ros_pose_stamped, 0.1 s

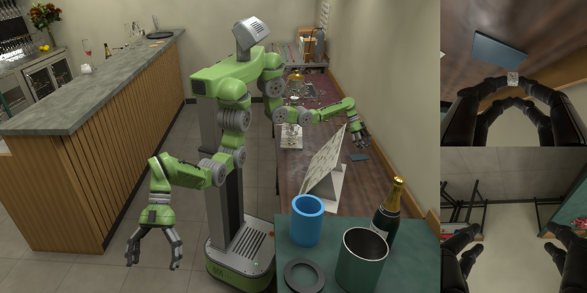R 158 -813 373, 26 -66 -71, 93 38 0, 99, tips 19 -58 147, 18 58 147, -18 58 147, -18 -58 147. L 554 503 83, 54 -29 -79, 47 88 0, 11, tips 18 12 147, 18 -15 146, -18 -6 146, -18 6 146. Base. Camera 592 -1113 1022, -46 71 -53, 86 50 -7
right_pose: {position: {x: 0.1584, y: -0.8130, z: 0.3730}, orientation: {x: 0.516, y: 0.766, z: -0.215, w: 0.317}}
right_gripper: {position: 0.0995}
right_thumb: {thumb_x: 0.0188, thumb_y: -0.0578, thumb_z: 0.1466}
right_index: {index_x: 0.0184, index_y: 0.0577, index_z: 0.1471}
right_middle: {middle_x: -0.0184, middle_y: 0.0581, middle_z: 0.1469}
right_ring: {ring_x: -0.0184, ring_y: -0.0584, ring_z: 0.1469}
left_pose: {position: {x: 0.5544, y: 0.5034, z: 0.0831}, orientation: {x: 0.229, y: 0.918, z: -0.078, w: 0.313}}
left_gripper: {position: 0.0110}
left_thumb: {thumb_x: 0.0183, thumb_y: 0.0119, thumb_z: 0.1466}
left_index: {index_x: 0.0184, index_y: -0.0151, index_z: 0.1464}
left_middle: {middle_x: -0.0184, middle_y: -0.0056, middle_z: 0.1456}
left_ring: {ring_x: -0.0184, ring_y: 0.0056, ring_z: 0.1457}
base: {forward: 0.0000, left: 0.0000, turn_left: 0.000}

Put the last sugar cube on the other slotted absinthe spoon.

right_pose: {position: {x: 0.1572, y: -0.8139, z: 0.3724}, orientation: {x: 0.516, y: 0.766, z: -0.214, w: 0.317}}
right_gripper: {position: 0.0998}
right_thumb: {thumb_x: 0.0187, thumb_y: -0.0579, thumb_z: 0.1466}
right_index: {index_x: 0.0184, index_y: 0.0580, index_z: 0.1471}
right_middle: {middle_x: -0.0184, middle_y: 0.0585, middle_z: 0.1467}
right_ring: {ring_x: -0.0184, ring_y: -0.0583, ring_z: 0.1469}
left_pose: {position: {x: 0.5398, y: 0.5033, z: 0.1087}, orientation: {x: 0.132, y: 0.937, z: -0.045, w: 0.319}}
left_gripper: {position: 0.0000}
left_thumb: {thumb_x: 0.0183, thumb_y: 0.0025, thumb_z: 0.1429}
left_index: {index_x: 0.0184, index_y: -0.0013, index_z: 0.1414}
left_middle: {middle_x: -0.0184, middle_y: 0.0052, middle_z: 0.1402}
left_ring: {ring_x: -0.0184, ring_y: -0.0054, ring_z: 0.1402}
base: {forward: 0.0001, left: -0.0001, turn_left: 0.000}
